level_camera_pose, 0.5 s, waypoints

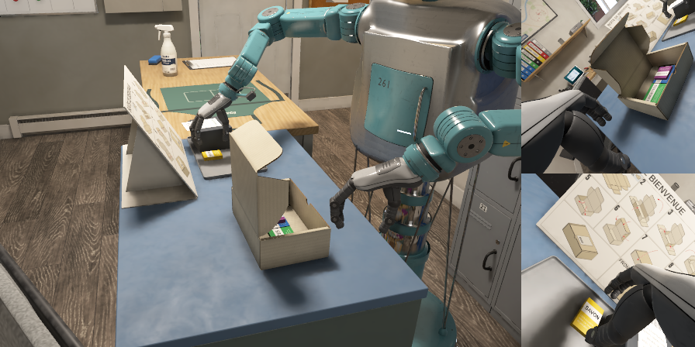R -149 512 1256, 0 100 0, -95 0 -31, 64, tips 15 8 125, 21 86 125, 4 87 125. L 178 428 659, -13 99 2, 98 13 -13, 61, tips 15 -9 124, 21 -85 125, 4 -85 125. Base. Camera 1430, 0 45 89, 100 0 0
R463628564500600500405500469064t500500500i500500500m500500500 L545607415487599502598513487061t500500500i500500500m500500500 B500500500

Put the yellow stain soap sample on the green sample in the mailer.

R462641564500600500405500470068t500498500i500502500 L545607415487599502598514487062
